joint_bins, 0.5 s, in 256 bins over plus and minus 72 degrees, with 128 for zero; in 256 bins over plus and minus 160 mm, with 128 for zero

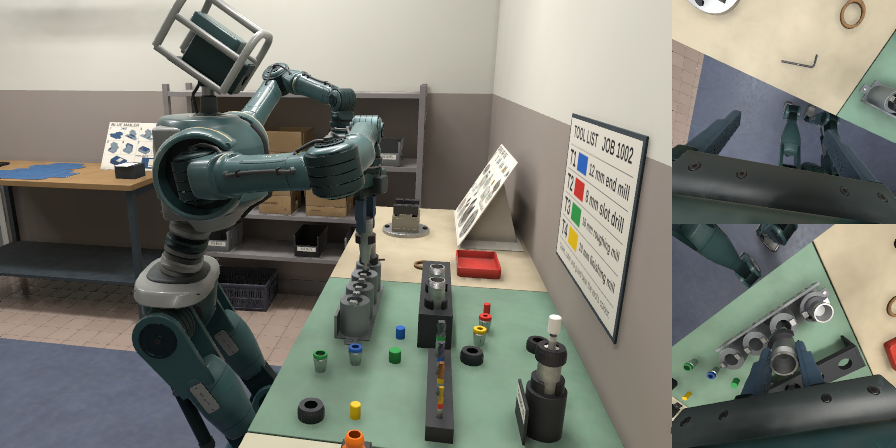R joints 99 37 -86 116 -79 95 -69, 380 -111 186, 0 0 -100, 53 85 0, 31. L joints -27 127 42 126 122 -79 54, 341 239 231, 0 0 -100, 0 -100 0, 110. Torso joints 395. Base. Camera 286 -1251 512, 2 96 -27, 100 -3 0

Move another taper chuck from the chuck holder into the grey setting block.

121 129 121 131 118 120 126 0 128 128 128 128 128 128 128 255 128 128 128 128
